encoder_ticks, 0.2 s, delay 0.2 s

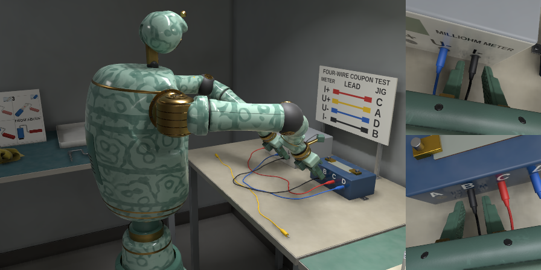R joints 93 16 -119 75 -144 55 70, 651 -106 906, 62 0 -79, 1 -100 0, 28. L joints 93 19 -117 77 -146 59 71, 645 123 904, 61 3 -79, 5 -100 0, 28. Torso joints 358. Base. Camera -219 -1173 1492, 34 89 -31, 93 -36 -2
3111,2235,693,2904,407,2679,2847,28,3101,2262,714,2926,382,2723,2851,28,358,0,0,2048

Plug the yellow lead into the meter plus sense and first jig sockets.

3175,2271,672,3077,332,2882,2995,31,3159,2298,696,3076,322,2896,2971,28,358,0,0,2048
